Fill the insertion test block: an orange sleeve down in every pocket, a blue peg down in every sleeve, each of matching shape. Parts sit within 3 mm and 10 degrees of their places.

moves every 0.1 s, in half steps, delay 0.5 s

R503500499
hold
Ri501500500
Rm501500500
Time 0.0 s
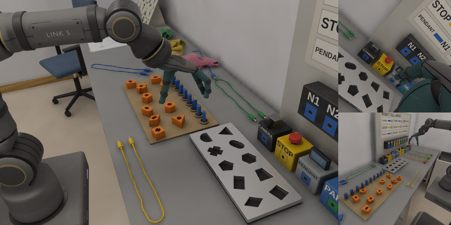C535 R504586388500600500597500523081t513490603i518589604m504590605e402548371

R500500500i502500500m502500500
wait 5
R504502506500498500500
R509508528496490501500
R519518574491474501500
R525534633485454501500
R523554694482434502500
R505572747482418502500
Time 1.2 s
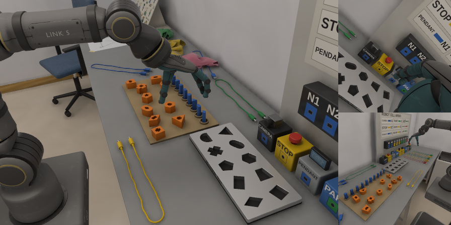C535 R504586389500600500597500524081t513490603i520589604m505590605e402548371

R476586783489406502500
R439592800497402503500e606538567
R403592794504402506500e600548572
R380580770513410506500e588554572
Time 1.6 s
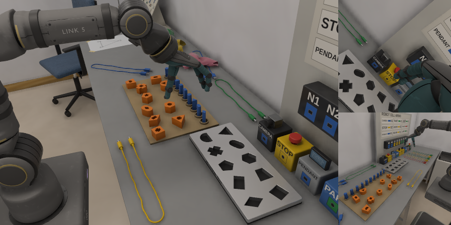C535 R507591407500600493590503544081t513490603i520589604m505590605e410548374

R370564729518422508500e568556567
R380548679520438509500e550550559
R405530624516456508500e534540543
R442516571513474506500e521524526
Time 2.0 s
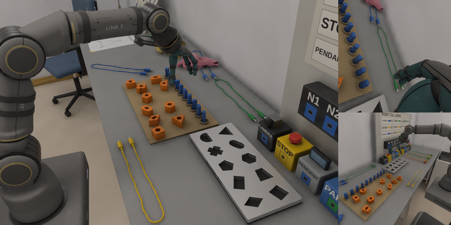C535 R500606454503599487554509583081t513490603i520589604m505590605e428554385

R472506533
hold
hold
hold
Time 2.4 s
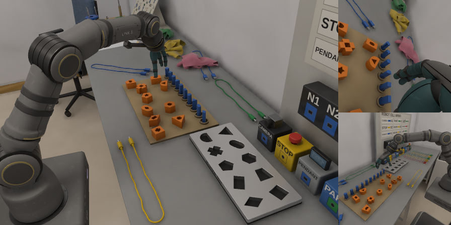C535 R481615487501600497518503598081t513490603i520589604m505590605e437562396

R501498498500500500500
R501500498t500502501i500495501m500498500
R495514503500506500500t500507501i500490501m500492500
R488532511500512500500t500512501i500486501m500488500
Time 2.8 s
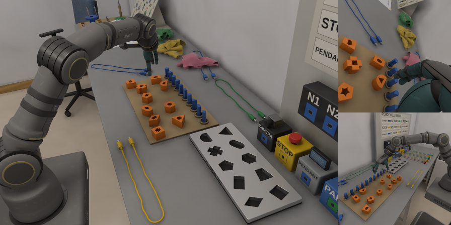C535 R477616492500600500513500599081t513490603i520589604m505590605e439564397

R478556522500524500500t500512501i500488500m500488500
R468578532500532500500i500496500m500488500
R463590534500538500500t500506499i500496500m500495500
R461594535501538498500t500503498i500497500m500495500
R466582531501534498500t500497500i500498500
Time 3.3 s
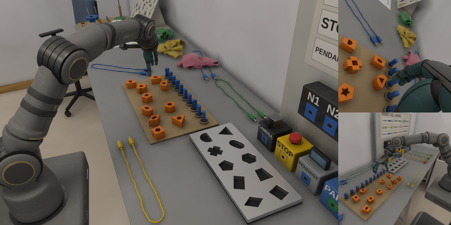C535 R476618492500600500516500599074t513495604i520579606m505583605e438564397

R473564525501526498500t500511500i500491500m500490499
R483538513501516498500t500503500i500499500m500499500
R492518506t501513499i500496500m500496499
Rt500498499i500504499m500504500
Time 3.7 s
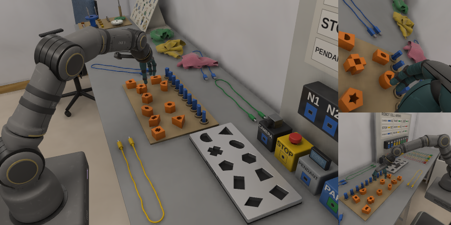C535 R471632498500600499535501594055t513505605i520572606m505573605e433564404

Ri500503500
Ri500503500
hold
hold
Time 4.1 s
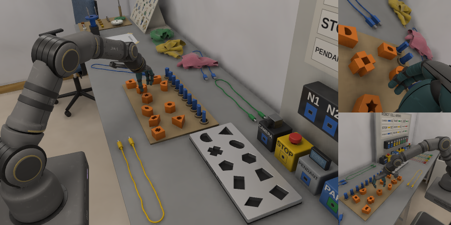C535 R467641501500600500545500589044t513511605i520568606m505568605e429566409

hold
R501498496
hold
hold
hold
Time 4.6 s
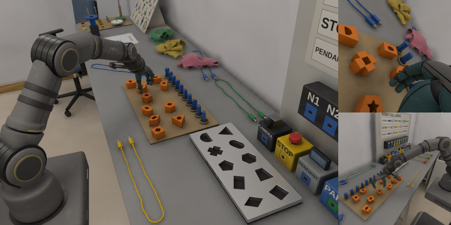C535 R467641502501600500546500589050t513508604i520571605m505570605e429566409

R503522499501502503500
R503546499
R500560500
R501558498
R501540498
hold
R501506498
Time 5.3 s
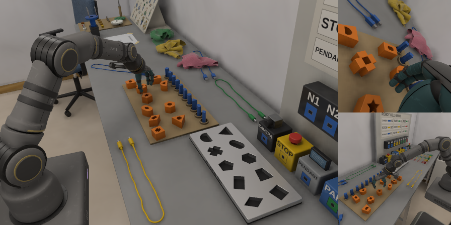C535 R467642501500600500546500589050t513508604i520571605m505570605e430567410

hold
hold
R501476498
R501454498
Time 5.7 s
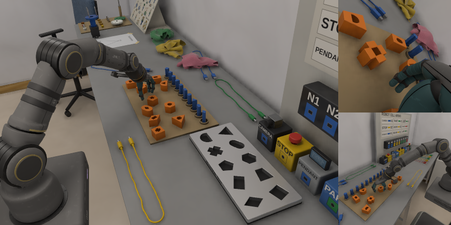C535 R467651501500600500546500589050t513508604i520571605m505570605e431569412

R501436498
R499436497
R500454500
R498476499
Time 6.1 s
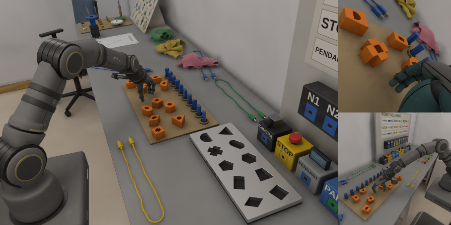C535 R467652501500600500546500589050t513508604i520571605m505570605e430569412

hold
R501496498
hold
hold
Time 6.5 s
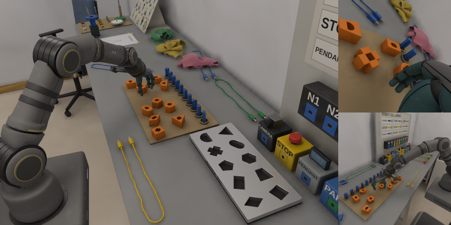C535 R467642501500600500546500589050t513508604i520571605m505570605e429566409

R513480492
R529460484
R547434474
R559418469
R557420469
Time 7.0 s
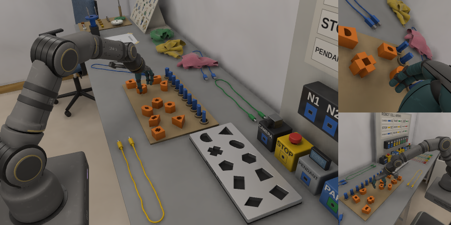C535 R467640502500600500546500589050t513508604i520571605m505570605e429566409

R547432474
R529456482
hold
hold
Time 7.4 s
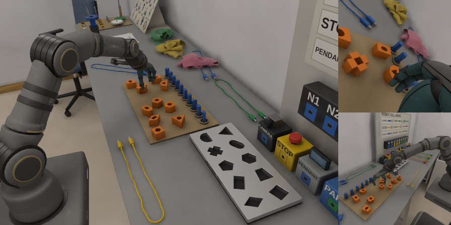C535 R472634499500600500546500589050t513508604i520571605m505570605e431564405

hold
hold
R500518494
R500538487
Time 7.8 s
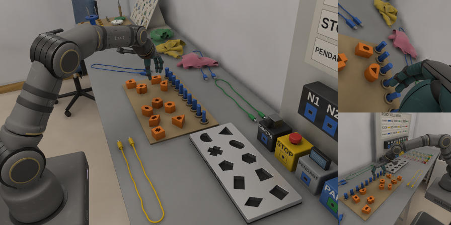C535 R479623495500600500546500589050t513508604i520571605m505570605e432563403

R498564480500498500500
R497578478
R497578478
R498566480
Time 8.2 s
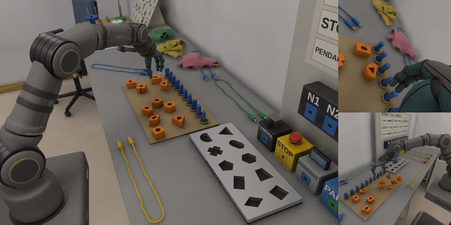C535 R479623495500600500546500589050t513508604i520571605m505570605e432563402

R498542487
hold
R499506496
hold
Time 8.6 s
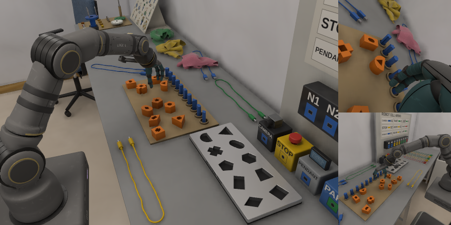C535 R478635492500600500546500589050t513508604i520571605m505570605e433563402

hold
hold
R501522498
R500546500501498498500
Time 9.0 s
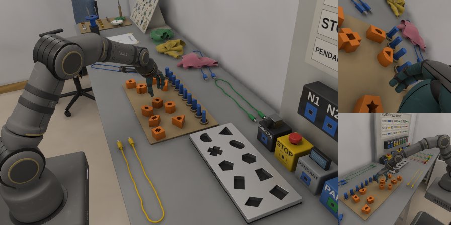C535 R478640491500600500546500589050t513508604i520571605m505570605e434564402

R500560500
R500556500
R501540498500500500500
hold
hold
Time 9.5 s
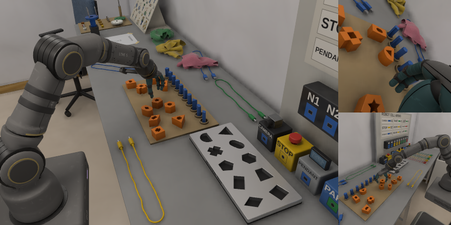C535 R478644491500600500545500589050t513508604i520571605m505570605e435565403

hold
hold
Rt500504500i500497500m500498500
Rt500506500i500495500m500495500
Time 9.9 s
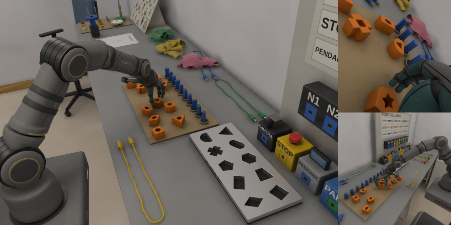C535 R478651491500600500545500589050t513508604i520571605m505570605e436567405

hold
Rt500505500i500495500m500495500
Rt500504500i500495500m500495500
Rt500504500i500495500m500495500
Ri500494500m500496500
Ri500498500m500499500
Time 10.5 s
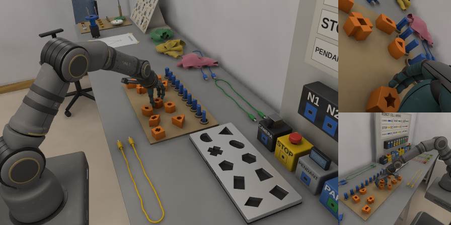C535 R478651491500600500545500589041t513513604i520567605m505567605e436567405

Rt501512498i499495499m500496499
Rt501520495i499492497m500492497
Rt502522494i499490497m500491497
Rt502522495i499488498m500489497
hold
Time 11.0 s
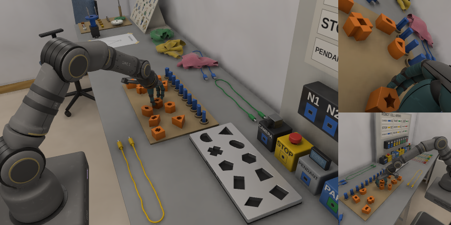C535 R478651491500600500545500589035t513515605i520562606m505562605e436567405

Ri498488498
Rt502521494
hold
hold
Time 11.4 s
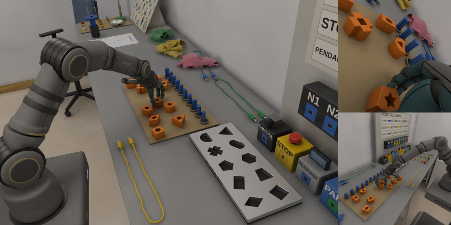C535 R478651491500600500545500589032t513517604i520561605m505562605e436567405

R501472498
R502442494
R511408479500504500500
R525398458500510500500
R550422422500518500500
R569458390500524500500
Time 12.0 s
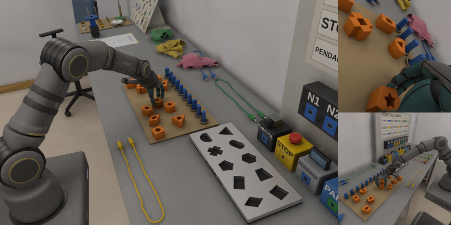C535 R478651491500600500545500589032t513517604i520561606m505562605e436567405

R583486367500530500500
R588498359500532500500
R588502359500532500500
R588504357499532502500
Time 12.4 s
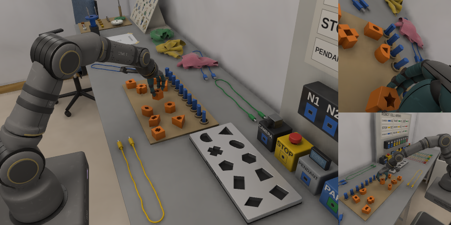C535 R481636485501600500549499587032t513517604i520561606m505562605e433561398

R588504357499532502500
R590502357500532500500
R588504357500532500500
R588504357498534499500
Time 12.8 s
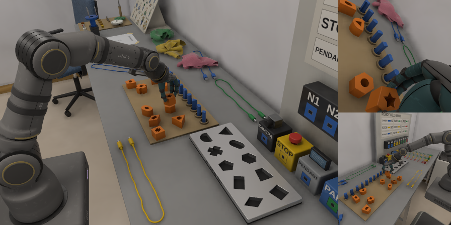C535 R495635463501600501563499577032t513517604i520561606m505562605e431556388

R588504357498534499500
R588504359500532500500
R587502361500532500500
R583504366500530500500
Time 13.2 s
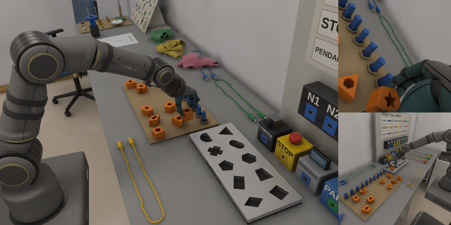C535 R510635440500600501577499564032t513517604i520561606m505562605e433555381

R569514390500526500500
R551522418498518499500
R529520453498512499500
hold
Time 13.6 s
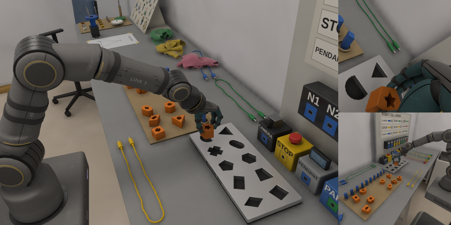C535 R525636416500600501587499549032t513517604i520561606m505562605e436557376

hold
R501500498
hold
hold
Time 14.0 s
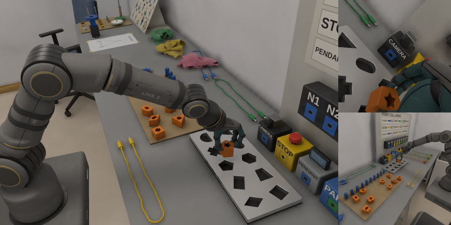C535 R534639401500600500593500538032t513517604i520561606m505562605e441560373

R491512501
R485524501503502499500
R485534501
R491536501
R497526501500502500500
hold
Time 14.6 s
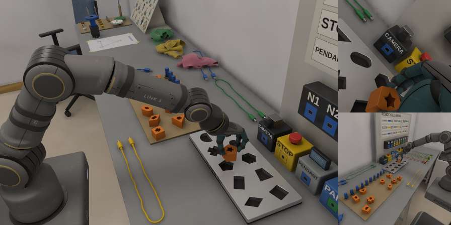C535 R535639400500600500593500537032t513517604i520561606m505562605e441560373

hold
hold
hold
R501502498
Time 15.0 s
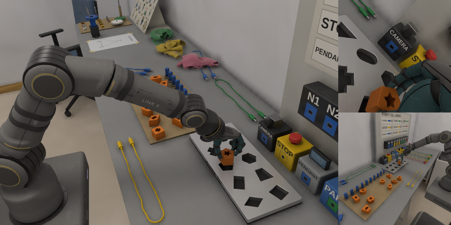C535 R533645401501600501593499536032t513517604i520561606m505562605e442560373

R499506497
R499510497
R499510497
R501510498
R501512498
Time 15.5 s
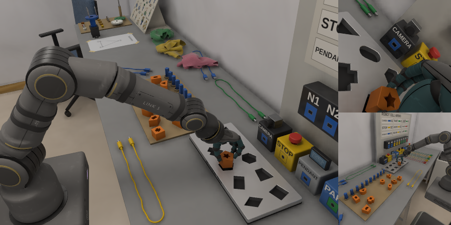C535 R533646401501600500594499535032t513517604i520561606m505562605e442561373

R500512500
R500514500
R500514500499500502500
R501512498
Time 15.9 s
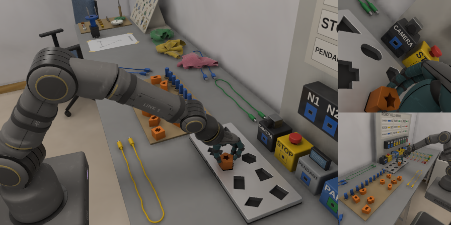C535 R532648400501600501594499535032t513517604i520561606m505562605e443561373

R501510498
hold
hold
R498500499
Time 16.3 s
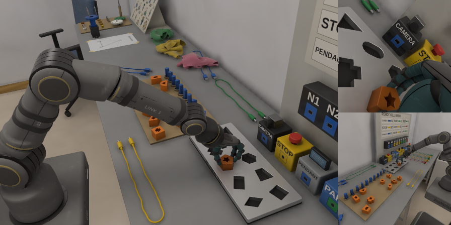C535 R532650400501600500594499535031t513518604i520561606m505562605e444562373

hold
hold
Rt501516497i499491498m500492498
R500498500t500505499i500497499m500497499
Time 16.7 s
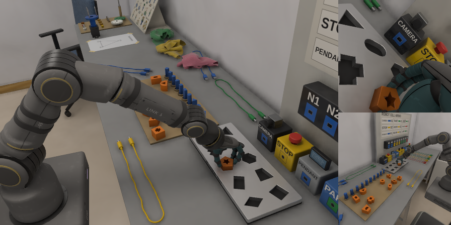C535 R533651400500600500594500535031t513518604i520561606m505562605e445562373

R500496500t500499500i500501500m500501500
R500494500t500499500i500501500m500501500
R501484498t500498500i500502500m500502500
R501472498t500498500i500502500m500502500
R501454498t500496500i499504500m500504500
R500440500
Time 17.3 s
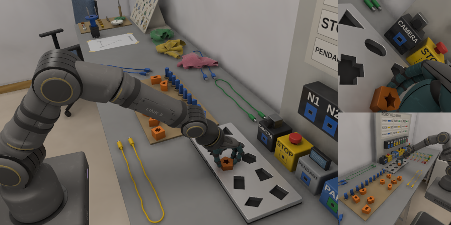C535 R532651400500600500594500535033t513517604i521562606m505562605e445562373

R500438500t500498500i500502500m500501500
R500446500
R501466498
R501482498
